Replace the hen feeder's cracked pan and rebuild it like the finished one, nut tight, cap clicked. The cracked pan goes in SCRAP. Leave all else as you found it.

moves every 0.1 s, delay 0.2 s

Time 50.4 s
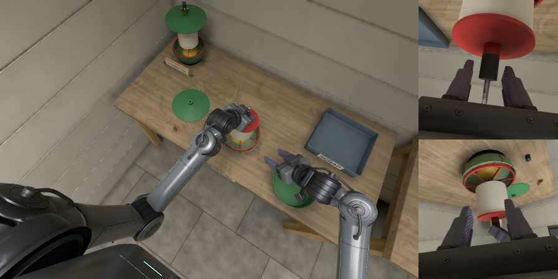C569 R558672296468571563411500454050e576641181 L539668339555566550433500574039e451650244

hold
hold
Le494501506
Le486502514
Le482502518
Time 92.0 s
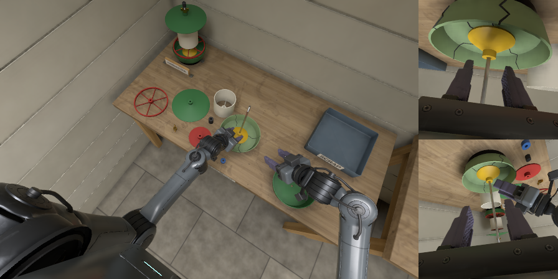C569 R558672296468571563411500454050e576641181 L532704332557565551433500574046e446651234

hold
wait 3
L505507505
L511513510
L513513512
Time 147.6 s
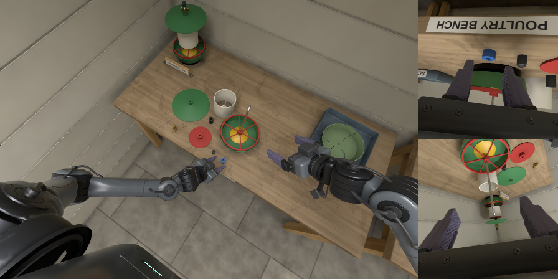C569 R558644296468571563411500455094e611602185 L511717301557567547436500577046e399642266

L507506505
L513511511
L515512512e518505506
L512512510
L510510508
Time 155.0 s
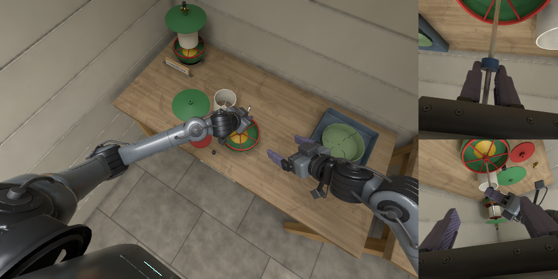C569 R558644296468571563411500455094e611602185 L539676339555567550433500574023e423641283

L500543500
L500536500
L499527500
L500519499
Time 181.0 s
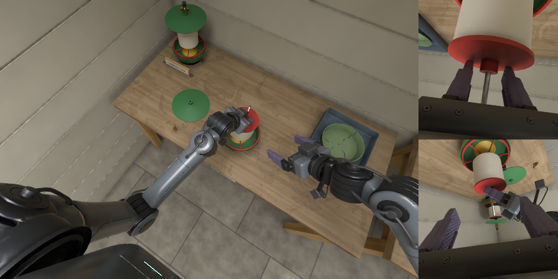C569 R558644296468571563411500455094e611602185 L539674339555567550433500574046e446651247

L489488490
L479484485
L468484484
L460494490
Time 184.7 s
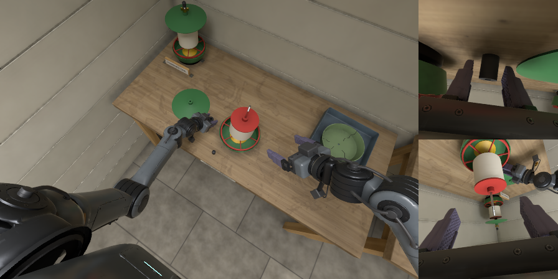C569 R558644296468571563411500455094e611602185 L504722361552567553429500571046e439651258

L500500500500499500470
hold
L500500500500500500500
L500493500
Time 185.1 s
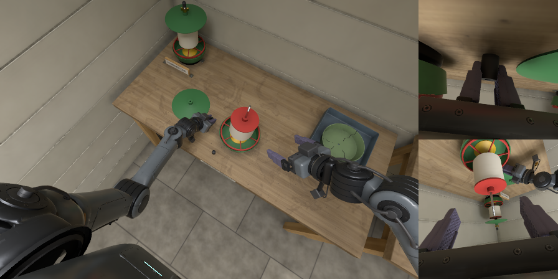C569 R558644296468571563411500455094e611602185 L504722361552567553429500570024e439651258

L500481500
L503468498
L508459495
L512454493500501500500
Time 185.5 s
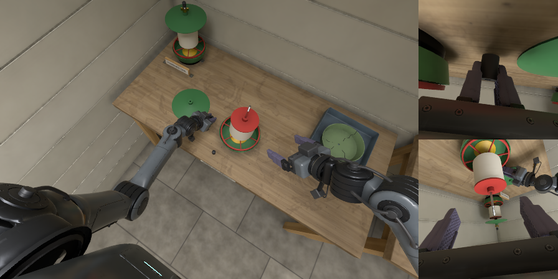C569 R558644296468571563411500455094e611602185 L504717361552567553429500570024e439651256

L515451491
L516451490500501500500e509500488
L517451490
L517451490500501499500
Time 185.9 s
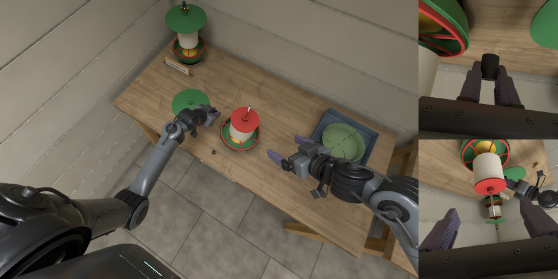C569 R558644296468571563411500455094e611602185 L510696357552567552429500571024e439652250

L516451491
L516451490500502500500
L517450490
L517450491
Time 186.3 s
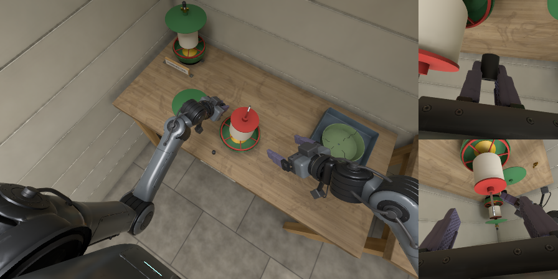C569 R558644296468571563411500455094e611602185 L517674353553567552430500572024e443652247

L516451491500501500500
L518452489
L522455486500501500500
L527464483500501500500
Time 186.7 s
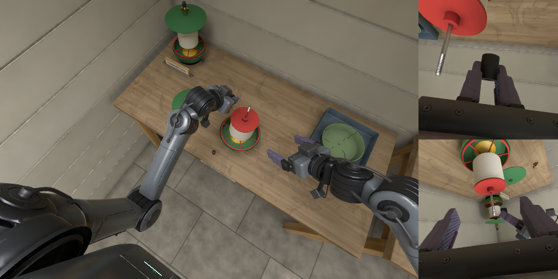C569 R558644296468571563411500455094e611602185 L524653348554567551432500573024e449650250

L533478480
L529496482500501500500
L516512490
L505516496
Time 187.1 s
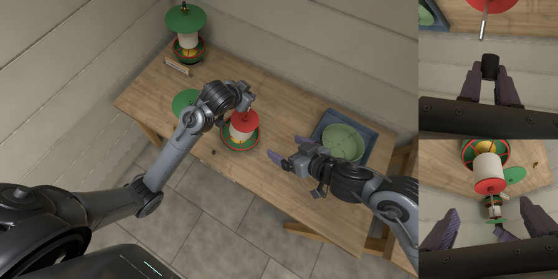C569 R558644296468571563411500455094e611602185 L536640340554567550432500574024e450649258

L501510498
hold
hold
hold
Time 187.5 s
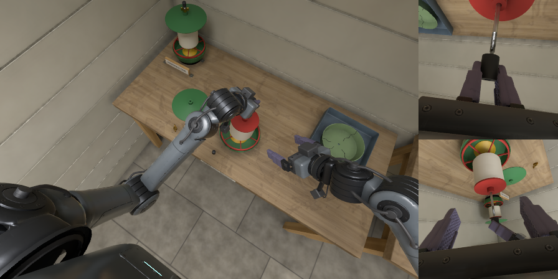C569 R558644296468571563411500455094e611602185 L539644338555567550433500574024e446649260

L500501501
L500503501
L500507501
L499511500
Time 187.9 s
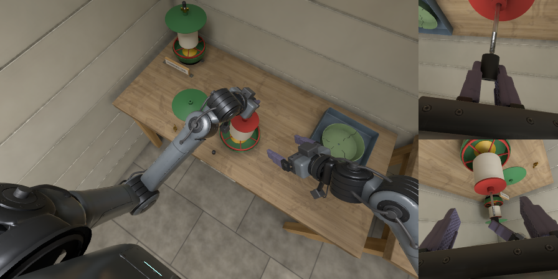C569 R558644296468571563411500455094e611602185 L539645339555567550433500574024e446649260

L499508499
L500504500
hold
hold
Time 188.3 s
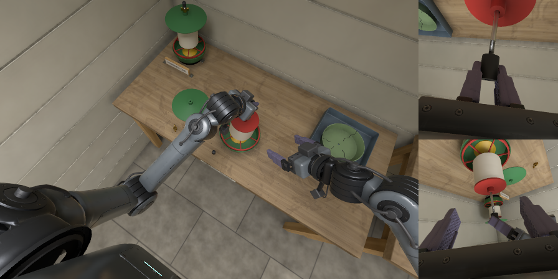C569 R558644296468571563411500455094e611602185 L539648339555567550433500574024e445649260

hold
hold
L500507500
L500513499
L500514499
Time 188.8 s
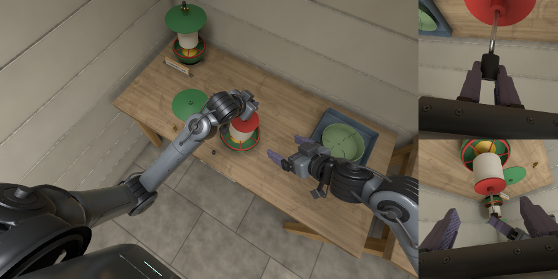C569 R558644296468571563411500455094e611602185 L539648339555567550433500574024e445649260

L500511500
L500507501
L501504500
L500503500
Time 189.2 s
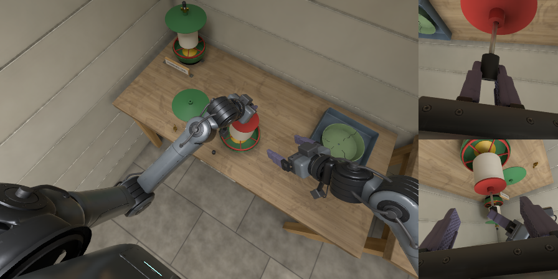C569 R558644296468571563411500455094e611602185 L539654339555567550433500574024e442650259

L499501500
L499501499
L500501498
L500503500
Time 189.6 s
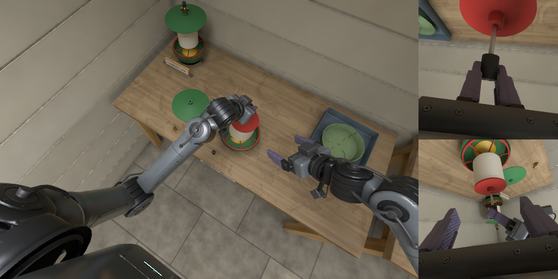C569 R558644296468571563411500455094e611602185 L539655339555567550433500574024e442650259

L500504501
L500503500
hold
hold
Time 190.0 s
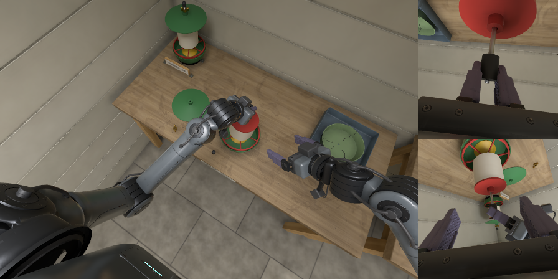C569 R558644296468571563411500455094e611602185 L539656339555567550433500574024e442650259

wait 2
L500511500
L500521500
L500523500
L500519500
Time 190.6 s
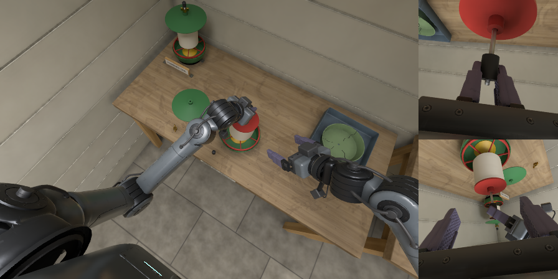C569 R558644296468571563411500455094e611602185 L539658339555567550433500574024e441650259

L500514500
L500510500
L500505500
hold
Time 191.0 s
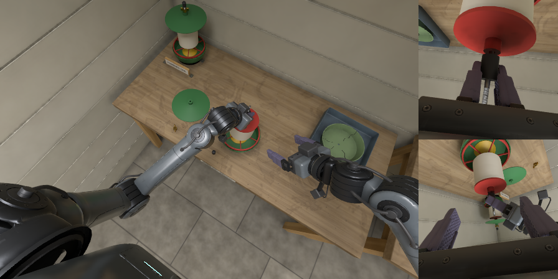C569 R558644296468571563411500455094e611602185 L539666339555567550433500574024e439651258

hold
L500500500500500500522
hold
hold
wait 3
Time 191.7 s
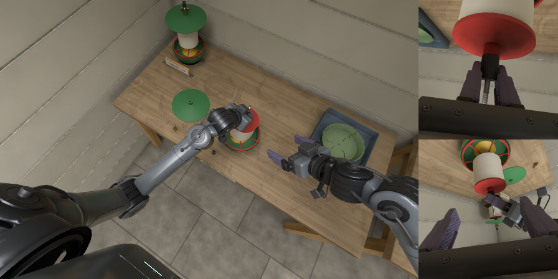C569 R558644296468571563411500455094e611602185 L539668339555567550433500574024e438651258

hold
hold
L496496496
L489488490
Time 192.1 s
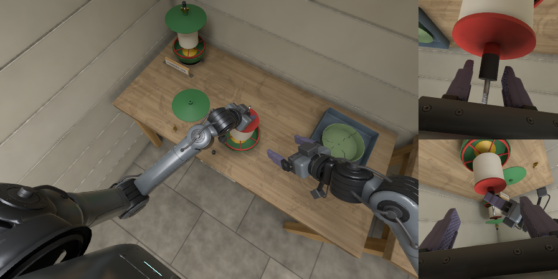C569 R558644296468571563411500455094e611602185 L539668339555567550433500574046e438651258

L480484490500499500500
L471484496500497500500
L465494508500495500500
L462509521500492501500
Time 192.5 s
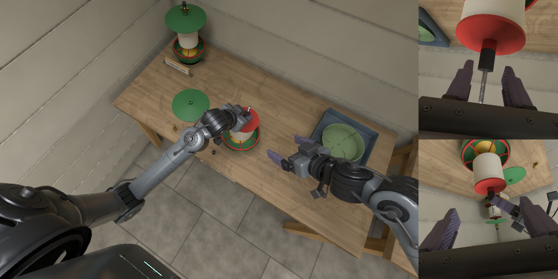C569 R558644296468571563411500455094e611602185 L533662335555567551432500573046e435651255

L463521528500491501500
L465528528500491500500
L466532526500490500500
L467533526500490500500
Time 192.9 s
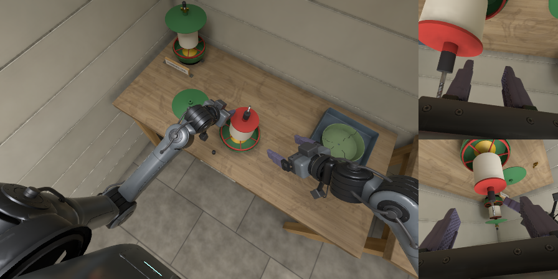C569 R558644296468571563411500455094e611602185 L517667345548567556424500565046e429652252

L467533526500491500500
L467533525501491500500
L467533525501491500500
L467533525501491500500
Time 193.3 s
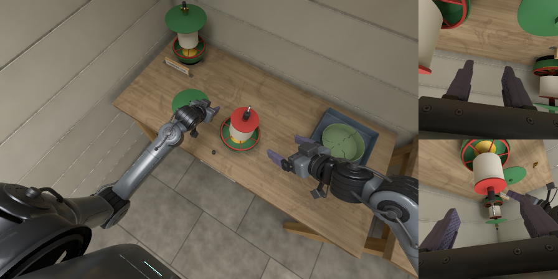C569 R558644296468571563411500455094e611602185 L502682356540567563415500553046e424652251

L468532526501491499500
L468532525501490499500
L468532524501491500500
L469531523501492500500
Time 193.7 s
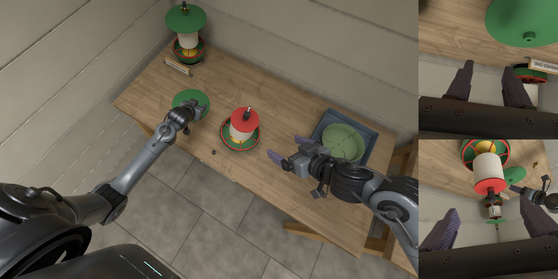C569 R558644296468571563411500455094e611602185 L488697368531566568409500541046e422651254

L473526521501492500500
L480520515501494500500
L488512508501497499500
L494505503
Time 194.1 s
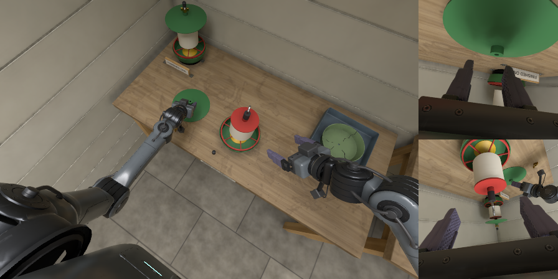C569 R558644296468571563411500455094e611602185 L475709378523565573405500530046e423650259

L499501501500499500500
hold
hold
L502506507
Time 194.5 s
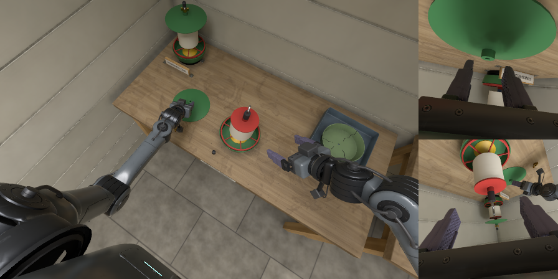C569 R558644296468571563411500455094e611602185 L473711379521564574404500528046e424650260

L504512514
L506512516
L505511514
L503511511
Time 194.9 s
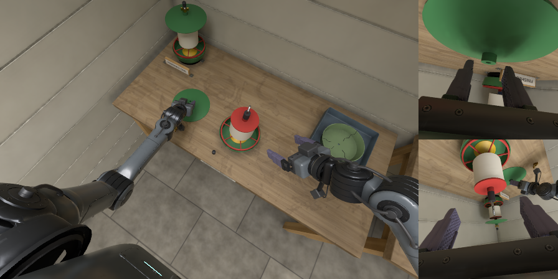C569 R558644296468571563411500455094e611602185 L475715383521564574404500528046e426649264

L503509510
L502504506
hold
hold
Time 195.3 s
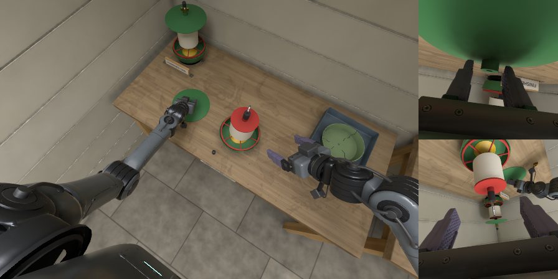C569 R558644296468571563411500455094e611602185 L476719388521564574404500527046e431647271

hold
hold
L500500500500500500460
L500500500500500500460
